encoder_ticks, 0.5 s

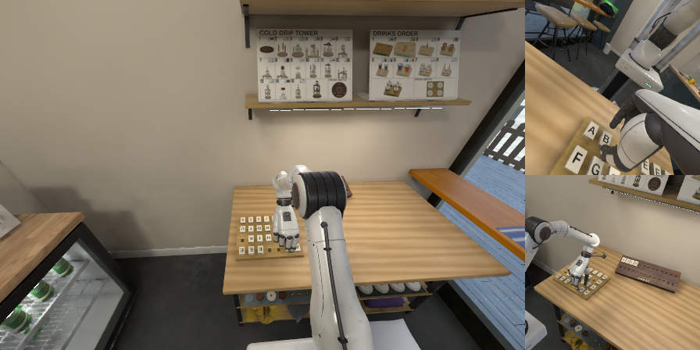R joints -1 42 86 -35 109 147, 536 -12 64, -1 -2 -100, -100 1 1, 24, tips 22 35 176, 21 99 178, 9 62 105, -14 57 94, -30 55 85. Torso joints 520. Base. Camera 31 150 805, 82 -6 -57, -7 -100 0
2035,2526,3031,1654,3283,3721,24,22,35,176,21,99,178,9,62,105,-14,57,94,-30,55,85,520,0,0,2048

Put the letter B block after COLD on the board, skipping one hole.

2036,2529,3032,1659,3276,3718,24,22,36,176,21,97,178,9,61,105,-14,58,94,-30,55,85,520,0,0,2048
